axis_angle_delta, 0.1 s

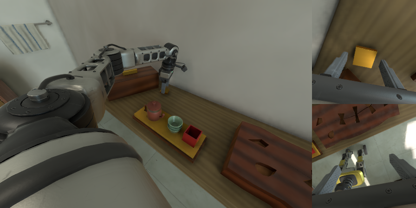R 328 -236 378, 0 0 -100, 0 -100 0, 110. L 498 467 33, -4 6 -100, -87 -50 0, 71. Base. Head 50 41. Camera 94 65 402, 48 58 -66, 77 -64 0

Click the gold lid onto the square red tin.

right position: 0.0 0.0 0.0
left position: 0.0 0.0 -1.1; rotation: -0.19 -0.98 -0.05 0.1
base: 0.0 0.0 0.0
head: 0.0 -0.2
